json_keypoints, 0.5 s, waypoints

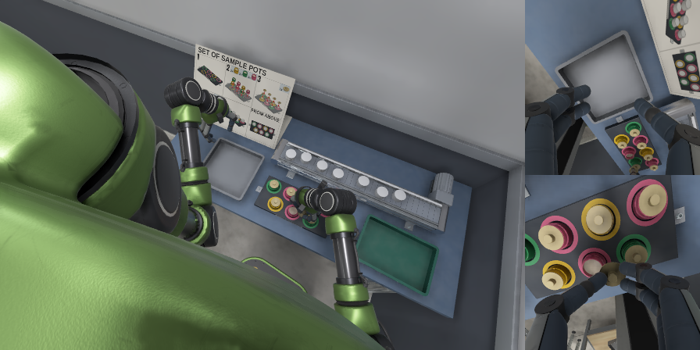R 376 56 84, 0 -1 -100, -10 -99 1, 15, tips 0 -15 143, 12 16 146, -12 16 146. L 426 431 202, -1 0 -100, 91 -42 0, 53, tips 0 35 145, 12 -34 147, -12 -35 146. Base. Camera 84 35 928, 36 23 -91, 55 -84 0
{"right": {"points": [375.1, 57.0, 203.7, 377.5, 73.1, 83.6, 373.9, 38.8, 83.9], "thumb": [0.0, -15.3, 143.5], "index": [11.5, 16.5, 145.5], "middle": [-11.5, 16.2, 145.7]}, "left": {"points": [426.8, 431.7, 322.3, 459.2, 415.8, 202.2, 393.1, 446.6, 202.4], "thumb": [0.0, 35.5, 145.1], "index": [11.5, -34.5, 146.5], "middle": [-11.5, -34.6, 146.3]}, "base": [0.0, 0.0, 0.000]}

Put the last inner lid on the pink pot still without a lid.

{"right": {"points": [374.5, 88.3, 193.4, 375.2, 97.9, 73.4, 373.4, 78.0, 73.5], "thumb": [0.0, -7.5, 140.3], "index": [11.5, 10.9, 143.5], "middle": [-11.5, 10.0, 143.6]}, "left": {"points": [426.6, 431.9, 322.2, 459.2, 415.8, 202.1, 392.8, 446.8, 202.3], "thumb": [0.0, 35.7, 145.1], "index": [11.5, -35.3, 146.6], "middle": [-11.5, -35.7, 146.3]}, "base": [0.0, 0.2, 0.000]}
